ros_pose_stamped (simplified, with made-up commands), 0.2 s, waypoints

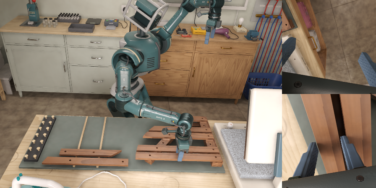R 508 -463 62, 0 0 -100, -50 87 0, 41. L 414 117 451, 1 0 -100, 0 100 0, 110. Base. Camera 708 -1306 952, -38 75 -55, 87 48 5
right_pose: {position: {x: 0.5080, y: -0.4632, z: 0.0625}, orientation: {x: 0.256, y: -0.967, z: 0.000, w: 0.001}}
right_gripper: {position: 0.0408}
left_pose: {position: {x: 0.4144, y: 0.1172, z: 0.4512}, orientation: {x: 0.000, y: 1.000, z: 0.000, w: 0.003}}
left_gripper: {position: 0.1100}
base: {forward: 0.0000, left: 0.0000, turn_left: 0.000}

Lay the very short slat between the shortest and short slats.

right_pose: {position: {x: 0.5080, y: -0.4632, z: 0.0795}, orientation: {x: 0.256, y: -0.967, z: 0.000, w: 0.000}}
right_gripper: {position: 0.0532}
left_pose: {position: {x: 0.4143, y: 0.1173, z: 0.4513}, orientation: {x: 0.000, y: 1.000, z: 0.000, w: 0.003}}
